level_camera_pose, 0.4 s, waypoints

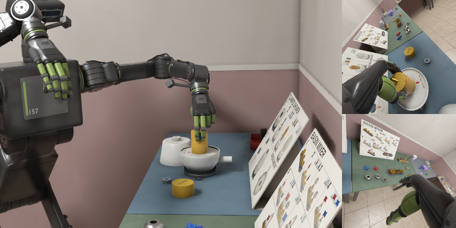R -298 210 1265, 0 100 0, 63 0 -78, 96, tips 15 -12 123, 21 106 124, 4 106 125, -13 107 122, -28 104 102. L 80 447 1682, 0 100 0, -8 0 100, 47, tips 15 -16 124, 25 -78 125, 7 -79 126, -10 -43 56, -22 -41 51. Base. Camera 586, -1 22 98, 100 4 0
R425553566500600500563500422096t500500500i500500500m500500500r500500500l500500500 L520612670500600500492500600047t500500500i500500500m500500500r500500500l500500500 B500500500

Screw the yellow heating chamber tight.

R426553566 L521612670500600500566500575032t501462488i497520496m499521494l501501501
